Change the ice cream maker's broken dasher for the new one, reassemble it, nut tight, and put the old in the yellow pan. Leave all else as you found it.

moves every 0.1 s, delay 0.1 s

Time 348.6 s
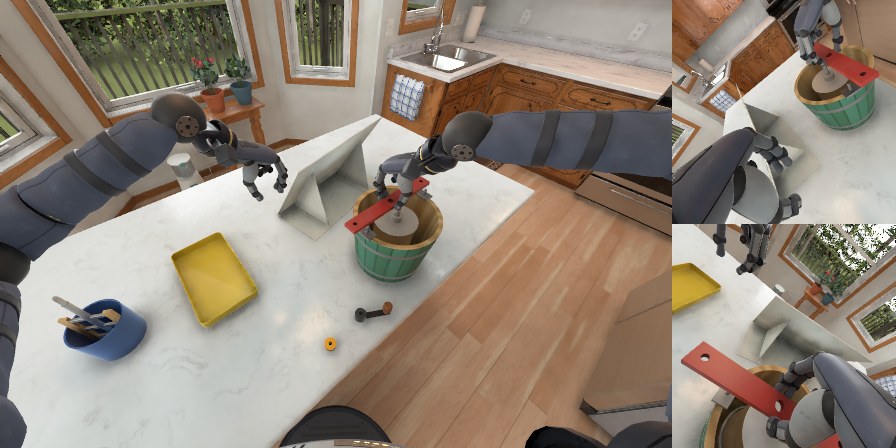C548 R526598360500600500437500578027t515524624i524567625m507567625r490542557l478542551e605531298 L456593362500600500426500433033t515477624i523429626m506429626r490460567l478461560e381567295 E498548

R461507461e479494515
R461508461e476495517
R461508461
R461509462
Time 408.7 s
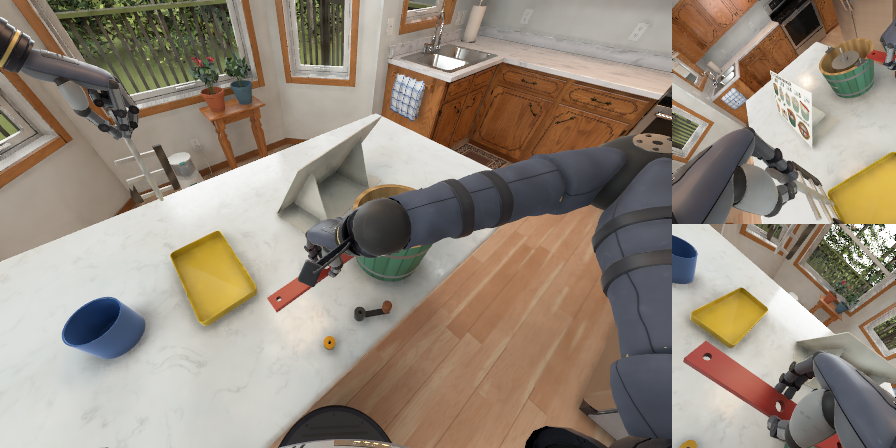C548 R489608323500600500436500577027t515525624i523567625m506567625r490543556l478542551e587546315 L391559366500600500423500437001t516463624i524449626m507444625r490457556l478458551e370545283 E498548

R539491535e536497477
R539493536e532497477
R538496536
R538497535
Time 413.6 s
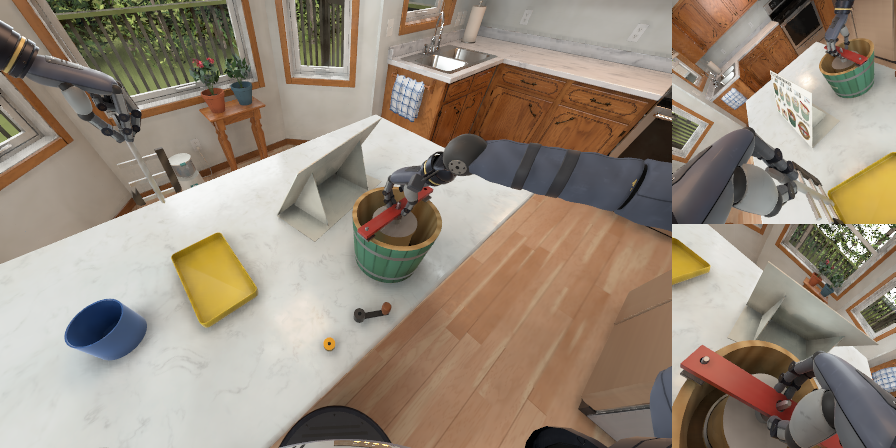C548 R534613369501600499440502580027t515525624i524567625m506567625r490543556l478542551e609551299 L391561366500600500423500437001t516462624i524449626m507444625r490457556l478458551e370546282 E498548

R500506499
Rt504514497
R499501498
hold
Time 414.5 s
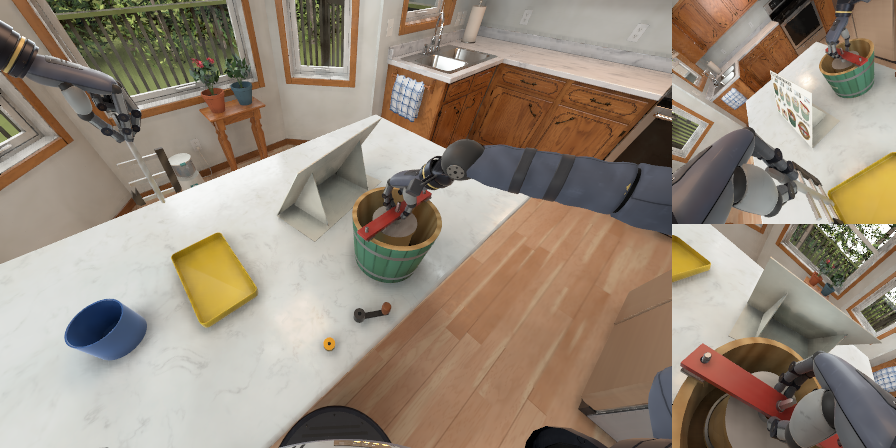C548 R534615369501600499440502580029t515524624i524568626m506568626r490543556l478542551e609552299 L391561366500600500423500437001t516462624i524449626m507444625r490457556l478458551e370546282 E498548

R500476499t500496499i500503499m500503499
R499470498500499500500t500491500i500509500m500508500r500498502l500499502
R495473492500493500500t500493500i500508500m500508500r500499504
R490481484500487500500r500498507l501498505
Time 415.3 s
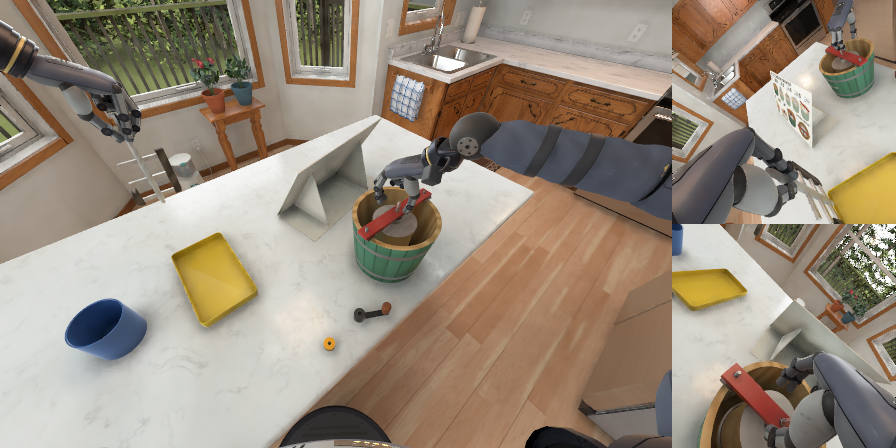C548 R528601360502600499422502563048t514515624i524578625m506578625r490541563l478540556e610548298 L391561366500600500423500437001t516463624i524449626m507444625r490457556l478458551e370546282 E498548

R484507476500481500500e499507502
R484507476500481501500r500499501l500500502e499506502
R485509476500481501500r500499501
R485509476500481500500
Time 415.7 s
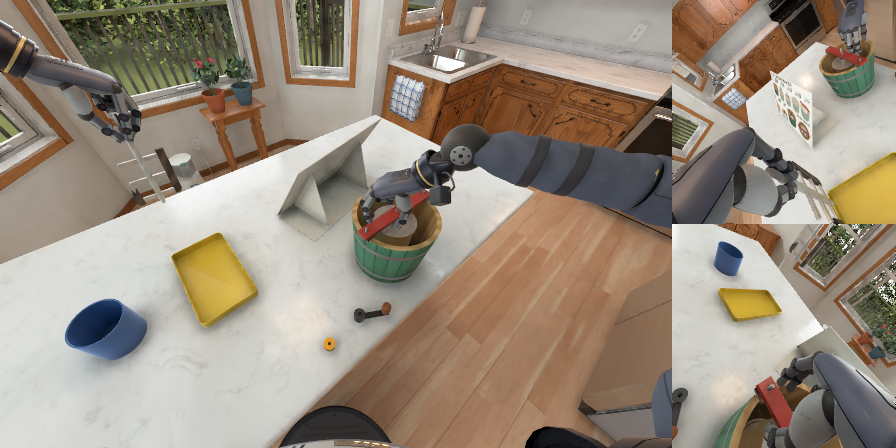C548 R521604349501600500406501535048t514515624i524578625m506578625r490541565l478540558e610550298 L391561366500600500423500437001t516463624i524449626m507444625r490457556l478458551e370546282 E498548

R485510476499481500500r500500501
R485512476499481501500l501499501
R485518476500481501500
R484522476500481500500
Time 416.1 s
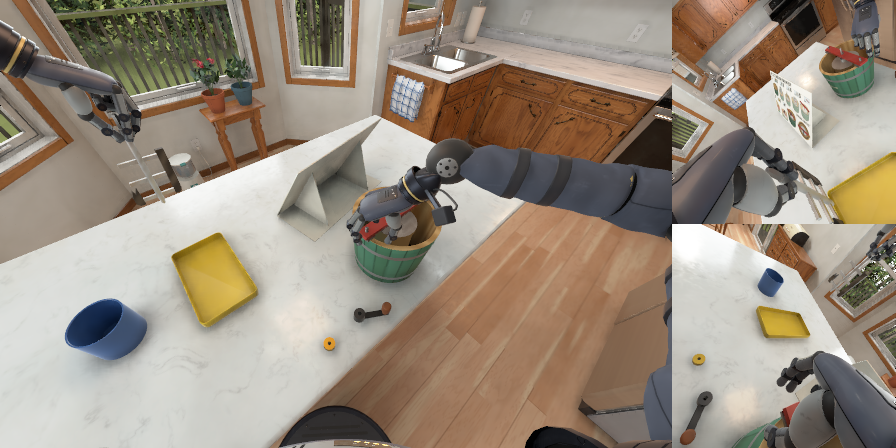C548 R514609338501600500400501507048t514515624i524578625m506578625r490540566l478539560e607553301 L391561366500600500423500437001t516463624i524449626m507444625r490457556l478458551e370546282 E498548

R484526476500481500500e487512511
R485528476500482500500
R485529476499482500500
R485530476499481500500
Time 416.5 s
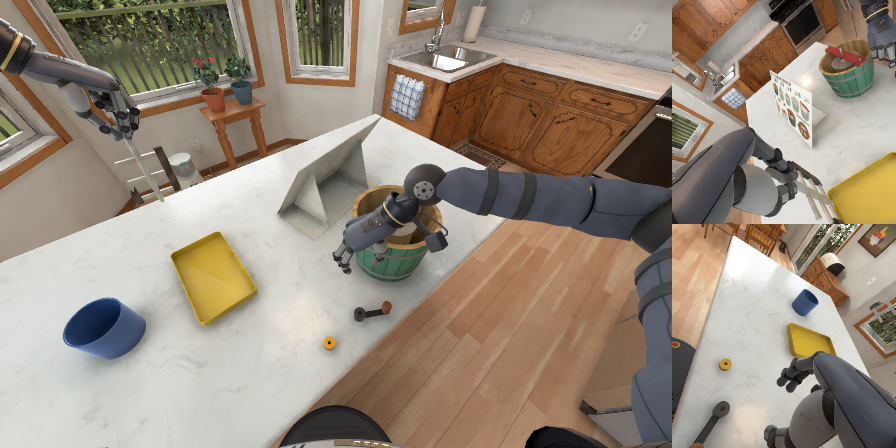C548 R507619328501600500402501479048t514515624i524578625m506578625r490540566l479539560e603558305 L391560366500600500423500436001t516463624i524449626m507444625r490457556l478458551e370546283 E498548

R485531476500481501500
R485530476500481501500
R485530476500481500500e479517510
R485531476500481500500e477516510
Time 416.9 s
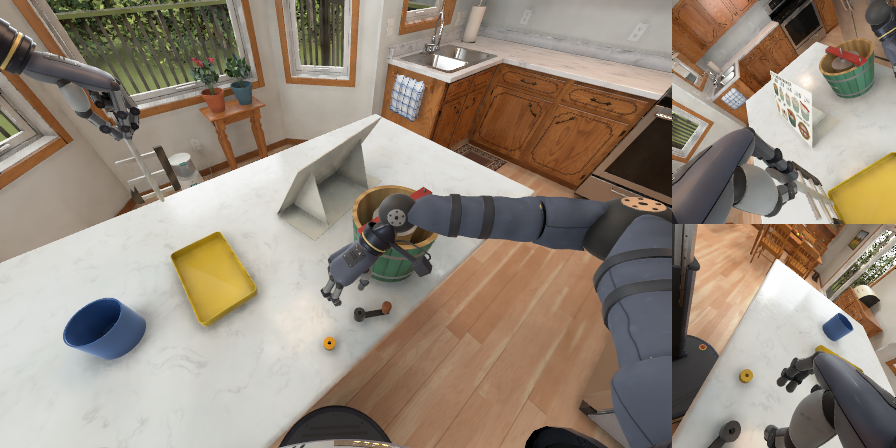C548 R501633318501600500412500452048t514515624i524578625m506578625r490540566l479539560e595567309 L391560366500600500423500437001t516463624i524449626m507444625r490457556l478458551e370546283 E498548

R484531476500481500500e475518509
R485531476500482500500e473520508
R485530477500482500500e474520506
R487529479500483501500e474521504
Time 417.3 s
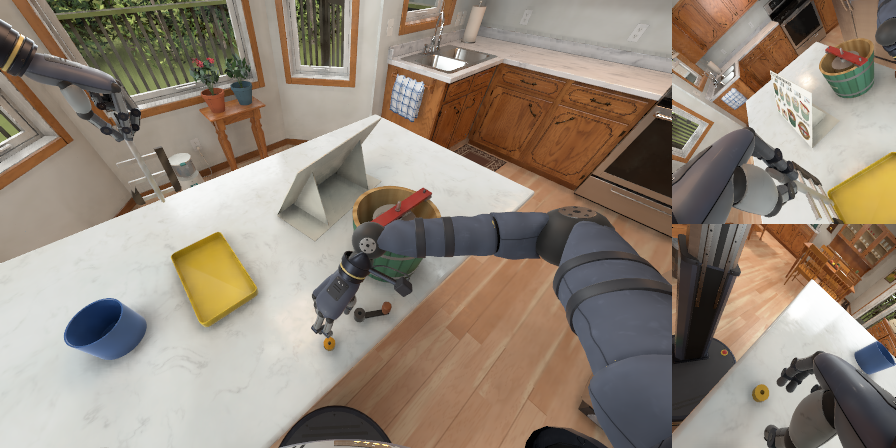C548 R494647307501600500429501430048t514515624i524578625m506578625r490540566l479539560e584575313 L391560366500600500423500437001t516463624i524449626m507444625r490457556l478458551e370546282 E498548

R490523483500487501500e479515503
R493516488500491500500
R496507494
R499502498500499500500
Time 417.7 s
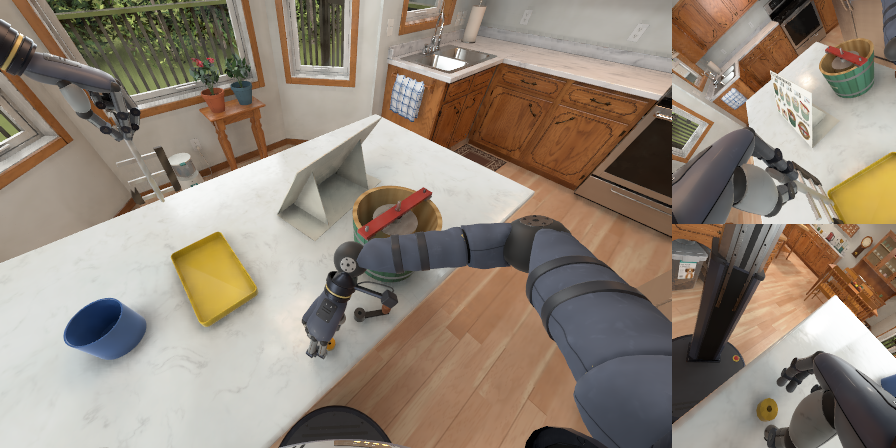C548 R490656301500600500443500418048t514515624i524578625m506578625r490540566l479539560e575581315 L391560366500600500423500437001t516463624i524449626m507444625r490457556l478458551e370546282 E498548

hold
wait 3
R501500501
hold
hold
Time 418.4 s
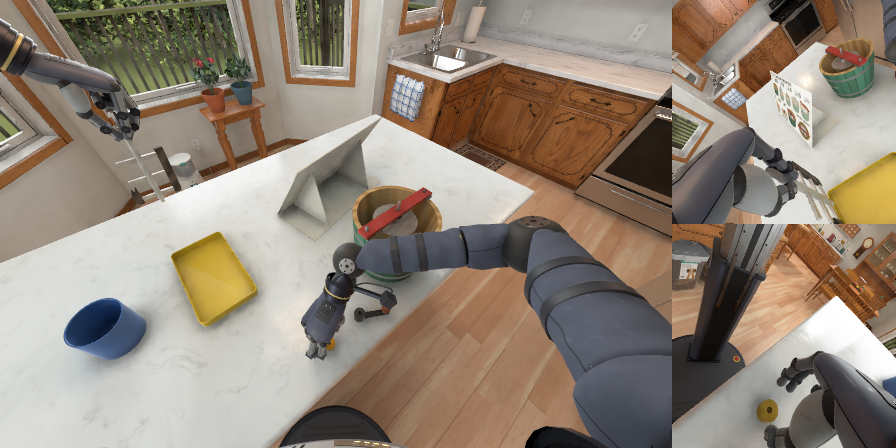C548 R490656301500600500443500418048t514515624i524578625m506578625r490540566l479539560e574582315 L391560366500600500423500437001t516463624i524449626m507444625r490457556l478458551e370546283 E498548

hold
R501508501t501505500i500495500m500495500
R502516502
R501517501t500505500i500495500m500495500
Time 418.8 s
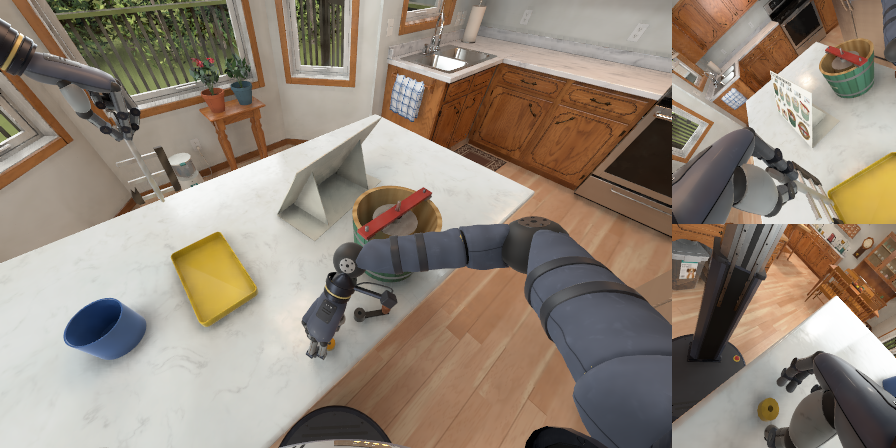C548 R490657302500600500443500418047t515516624i524577625m506578625r490540566l479539560e574583314 L391560366500600500423500437001t516463624i524449626m507444625r490457556l478458551e370546283 E498548

R501513500t500504500i500495500m500495500
Rt500504500i500495500m500495500
R500502499t500504500i500494500m500495500
Rt500504500i500494500m500495500
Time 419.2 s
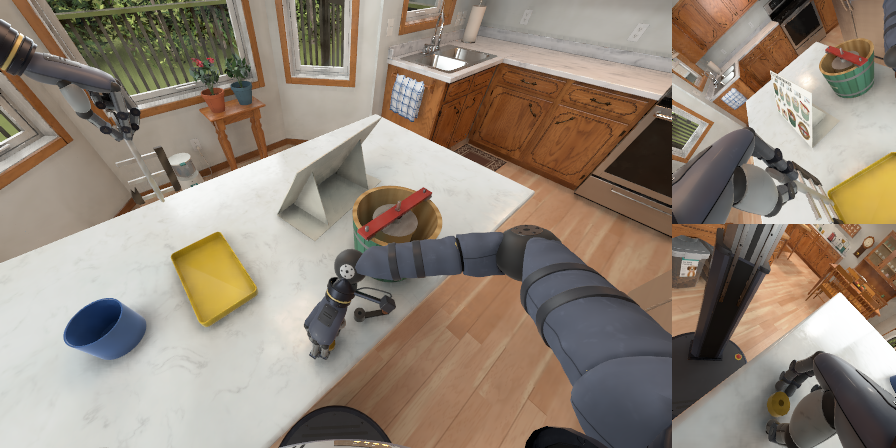C548 R491663302500600500443500418034t515521624i524570626m506570625r490540566l479539560e574586313 L391560366500600500423500437001t516463624i524449626m507444625r490457556l478458551e370546282 E498548

Rt500504500i499494500m500495500
Rt500504500i499500500m500495500
Rt500499500m500495500
Rt500505499i500496499m500498499r500500499l500500499
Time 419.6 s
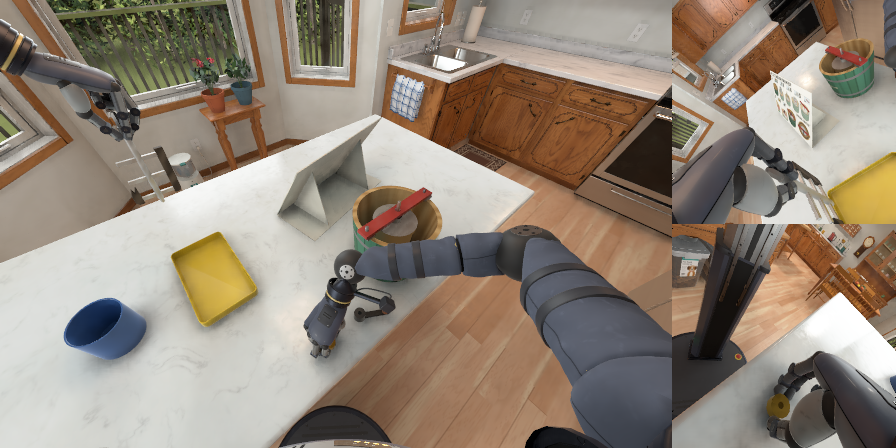C548 R490663302500600500443500418026t515525625i524565626m506565626r490540566l479539560e574586313 L391560366500600500423500437001t516463624i524449626m507444625r490457556l478458551e370546283 E498548

Rt501510498i500493499m500496498r500500497l500500498
Rt500509498m500498498l501500497
Ri499496499r500500497
Rt500509498m500497499r500500497l501501497
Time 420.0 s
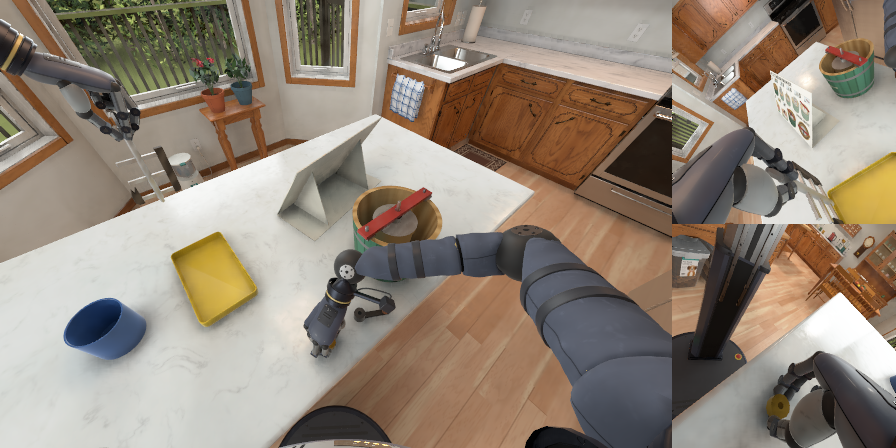C548 R490663302500600500443500418024t515525624i524564626m506564625r490540564l479539558e574586313 L391560366500600500423500437001t516463624i524449626m507444625r490457556l478458551e370546283 E498548

Rt501510498i499495499m500496499r500500497
R500499500r500500497l500500498
R500495500t502511498i499493498m499494498r500500497l500500498
R500489500l500500498
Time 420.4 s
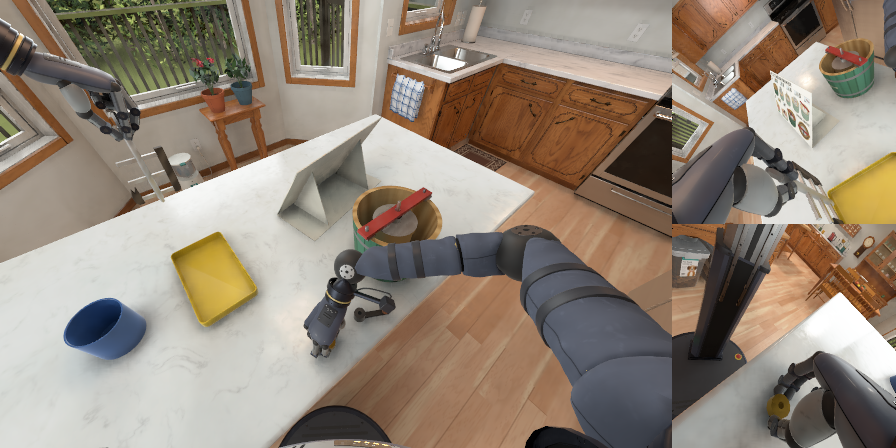C548 R490663302500600500443500418024t515526624i524564626m507565625r490540561l479540555e574586313 L391560366500600500423500437001t516463624i524449626m507444625r490457556l478458551e370546283 E498548

R501481501500499500500r500501497l500501498
R503473504500498500500t501512497m500495498l500501498e504483505
R506465512500495500500t501513497e504477507
R509461519500492500500r499501499l500501499
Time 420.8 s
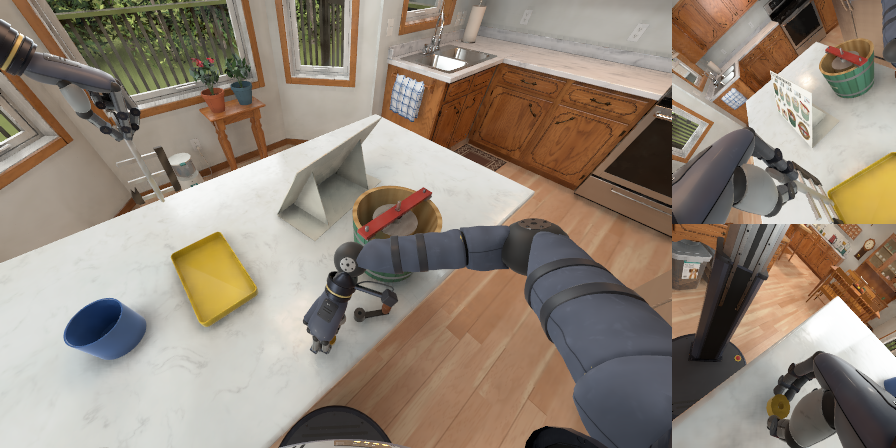C548 R491657302500600500444500417023t515525624i524563626m506564625r490541558l479540553e575582314 L391560366500600500423500437001t516463624i524449626m507444625r490457556l478458551e370546282 E498548

R510459524499490500500t501514497i499493498
R512458527499489500500t501515496i499492498m500494498r500501499
R513457528500489500500r500502499
R513457528500489499500e497475506
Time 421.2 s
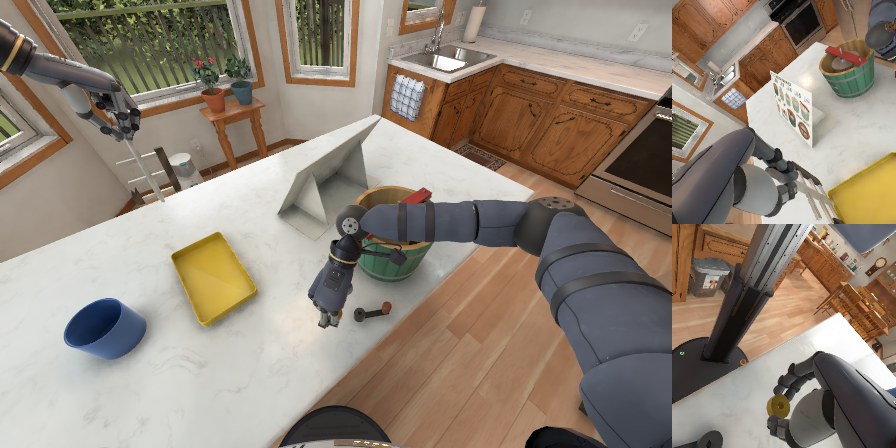C548 R495638312500600500456500410023t515526624i524563626m506564625r490542556l478541551e577572317 L391560366500600500423500437001t516463624i524449626m507444625r490457556l478458551e370546282 E498548

R512458528500489499500e495474506
R512458528500489499500e492475506
R512458528500488499500e491478505
R513460530500488500500e489479505
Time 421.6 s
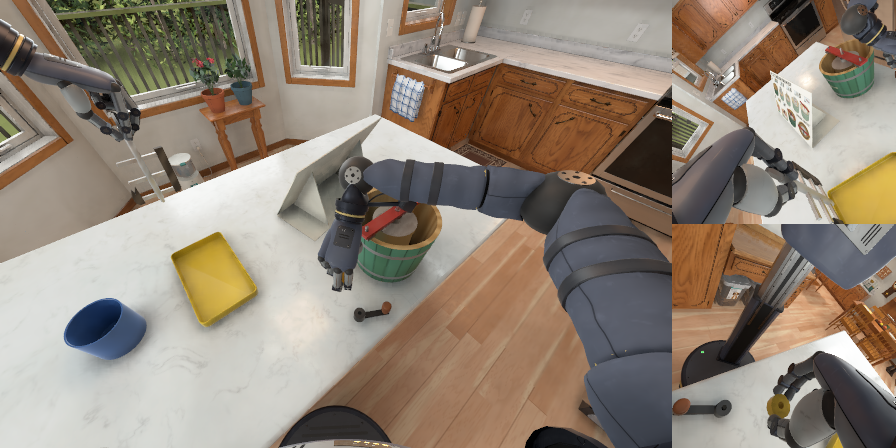C548 R501619325500600500471500404023t515526624i524563626m506564625r490543556l478541551e575562319 L391560366500600500423500437001t516463624i524449626m507444625r490457556l478458551e370546283 E498548

R515470534500486500500e487483504
R517481538500485499500e482487505
R517492538500485499500e477490506
R516498535500486499500e478487504
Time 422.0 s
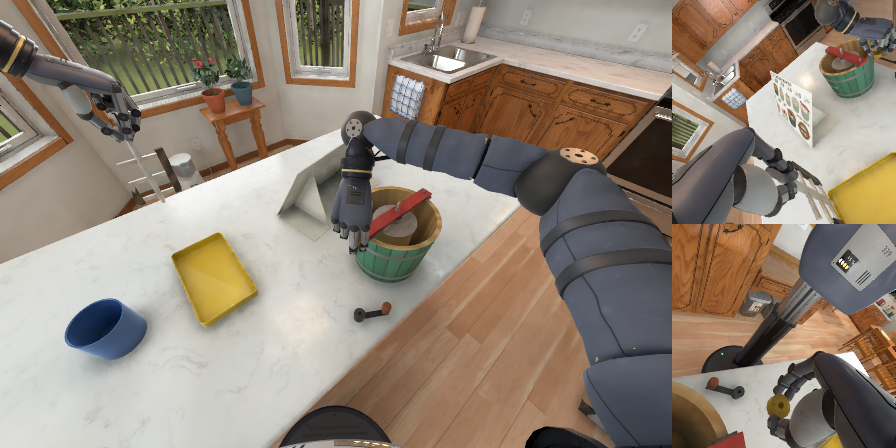C548 R506607337499600500489500401023t515526624i524563626m506564625r490543556l478541551e569555321 L391561366500600500423500437001t516463624i524449626m507444625r490457556l478458551e370546282 E498548

R512501527501489499500e481486503
R508502517501492499500e485488502
R504502508e491493501
R502501502501499500500
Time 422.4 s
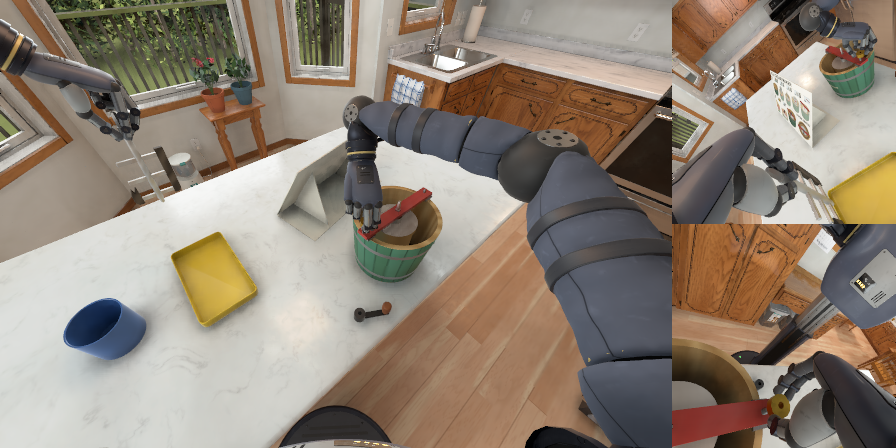C548 R512605351500600499508499400023t515526624i524563626m506564625r490543556l478541551e562549322 L391560366500600500423500437001t516463624i524449626m507444625r490457556l478458551e370546282 E498548

hold
hold
R501505500
R502510499
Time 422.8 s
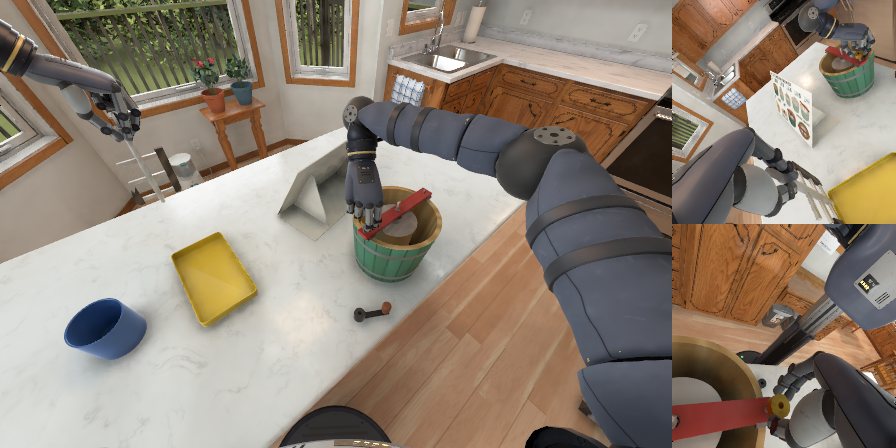C548 R513606352500600500509500400023t515526624i524563626m506564625r490543556l478541551e561549323 L391560366500600500423500437001t516463624i524449626m507444625r490457556l478458551e370546282 E498548

R502511498
R502509499
R501505500
hold
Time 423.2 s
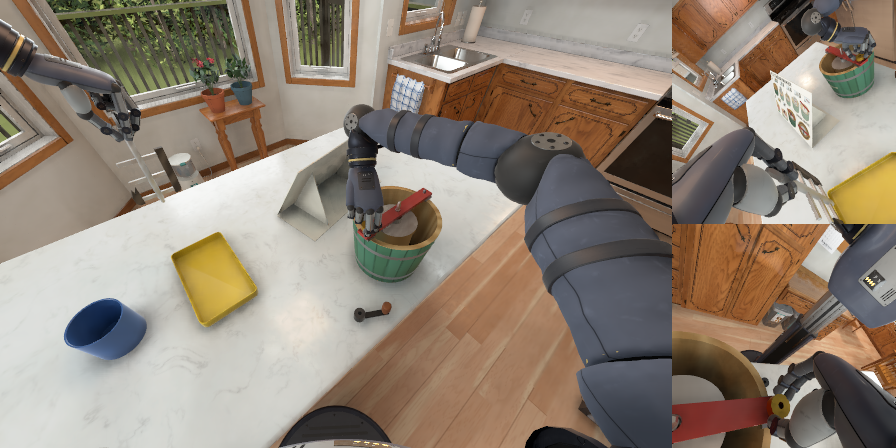C548 R513610351500600500509500400023t515526624i524563626m506564625r490543556l478541551e562551323 L391560366500600500423500437001t516463624i524449626m507444625r490457556l478458551e370546282 E498548

hold
hold
hold
R500500499500503500500
R500500499500508500500
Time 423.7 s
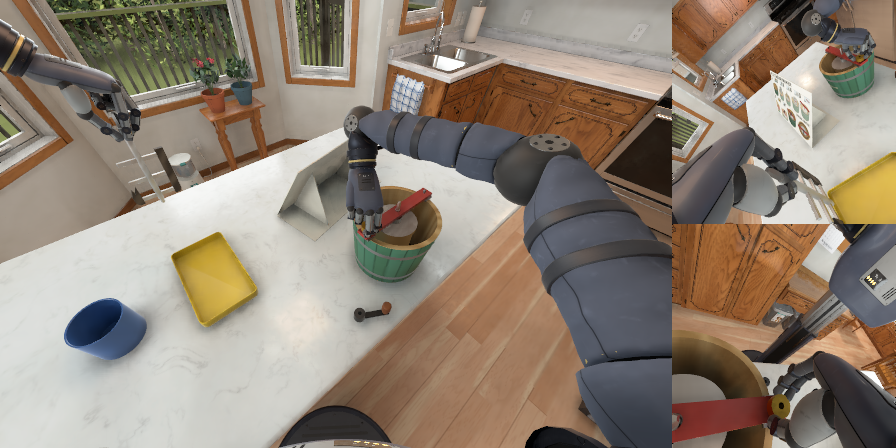C548 R513610351500600500509500400022t515526624i524563626m506564625r490543556l478541551e562551323 L391560366500600500423500437001t516463624i524449626m507444625r490457556l478458551e370546282 E498548

R500500499500518500500
R500500499500529500500e521500496 Le500500499
R501500499501541500500
R501500500501550500500e545499487
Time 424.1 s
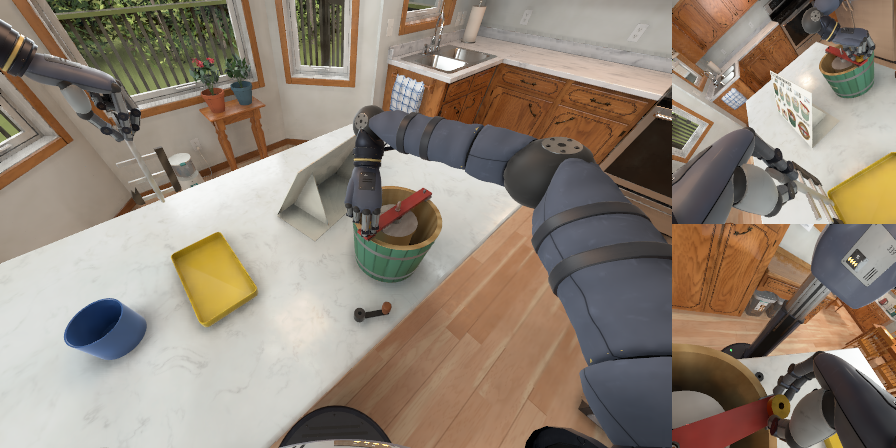C548 R513610351501600500483500401023t515526624i524563626m506564625r490543556l478541551e567552322 L391560366500600500423500437001t516463624i524449626m507444625r490457556l478458551e370546282 E498548

R501500500500554501500
R501500500500555501500e548494480
R501500500501555501500
R501500500501554500500
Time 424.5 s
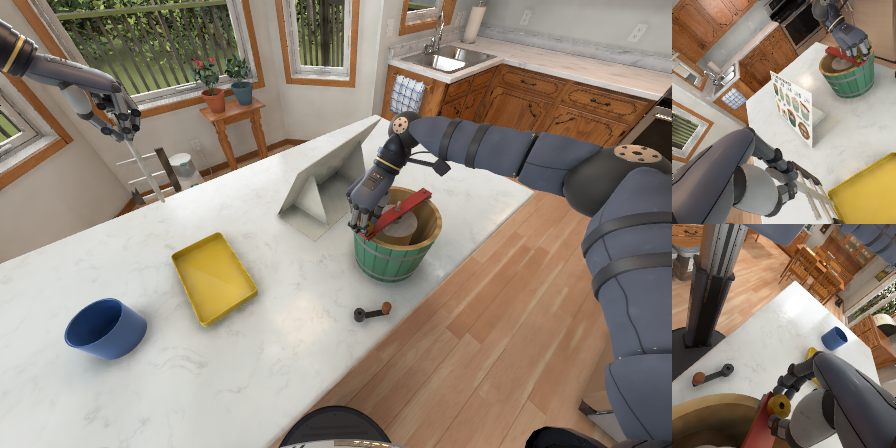C548 R513610351501600500419501441022t514526624i524563626m506565625r490543556l478541551e586550316 L391560366500600500423500437001t516463624i524449626m507444625r490457556l478458551e370546282 E498548

R502500500500549501500e532482478
R502500500501543501500e521472482
R502500500501539500500t504513497i498492497m500492497e508466488
R502500500501533500500
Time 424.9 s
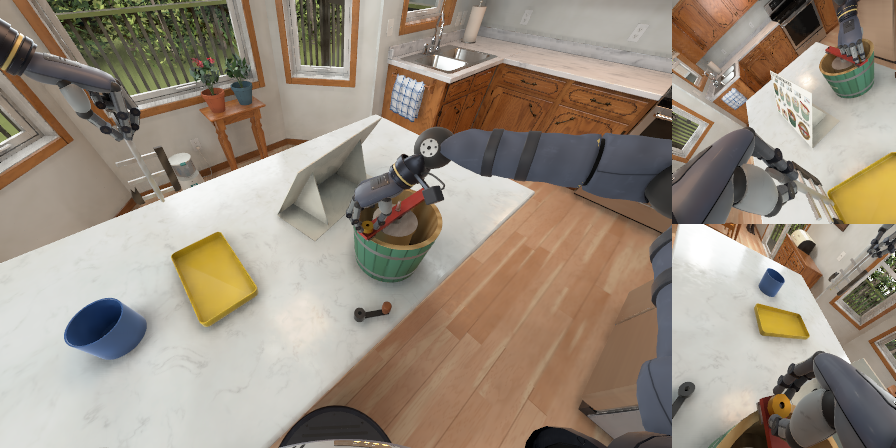C548 R513610351500600499400500503022t514527624i524563626m506565626r490543556l478541551e599543307 L391560366500600500423500437001t516463624i524449626m507444625r490457556l478458551e370545282 E498548

R502500500500527500500e493465495
R503500500500525499500e489467497
R503500499500525499500e492479498
R502500498500526499500e500497499
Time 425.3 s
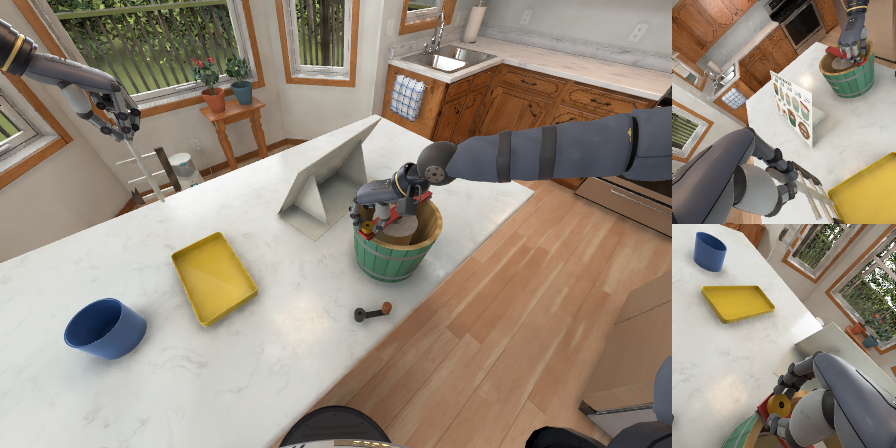C548 R513610351500600499415500552022t516527624i524564626m506565626r490543556l478541551e597529304 L391560366500600500423500437001t516463624i524449626m507444625r490457556l478458551e370545282 E498548

R502500498501528499500e504513502
R503500499501529499500e506522504
R503500499501532499500e500526508
R502500499500542499500
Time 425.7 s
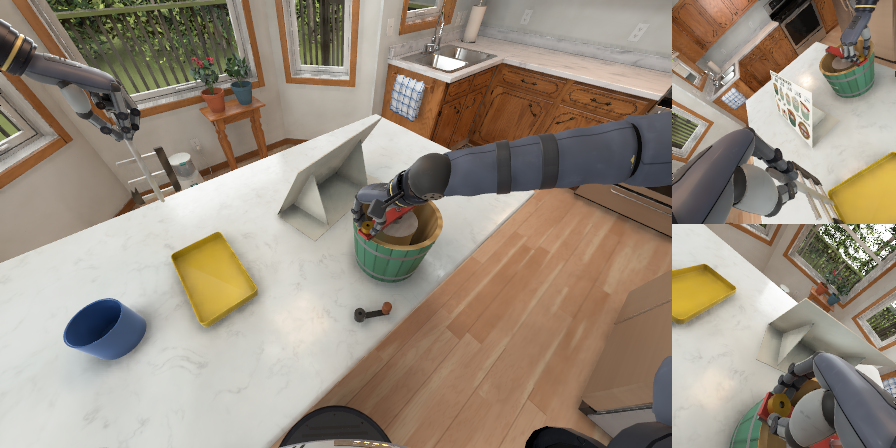C548 R513610351499600499442500581022t516528624i524564626m506566626r490543556l478541551e598532305 L391560366500600500423500437001t516463624i524449626m507444625r490457556l478458551e370545282 E498548

R502500499500551499500t501511497i498489497
R502500499501555499500
R502500499501556498500e454502524
R502500498500555498500e450498521
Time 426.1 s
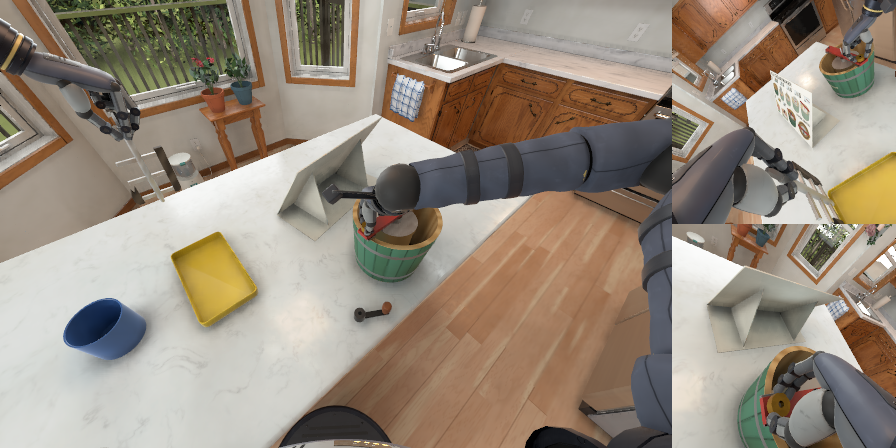C548 R513610351498600500508500600022t517528624i524564626m506565625r490543556l478541551e589537312 L391560366500600500423500437001t516463624i524449626m507444625r490457556l478458551e370545282 E498548

R502500498499555499500e452499517
R502499498499555499500t499512497e455505514
R502500497499552498500e457497509
R502500497500544498500e463488504
